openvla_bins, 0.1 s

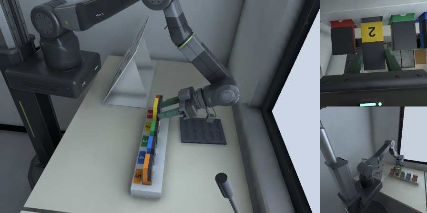R 8 12 839, -90 27 34, -10 64 -77, 49. Base. Camera 675, 5 -77 -64

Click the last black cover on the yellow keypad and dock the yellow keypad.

128 130 130 128 128 128 91 128 128 128
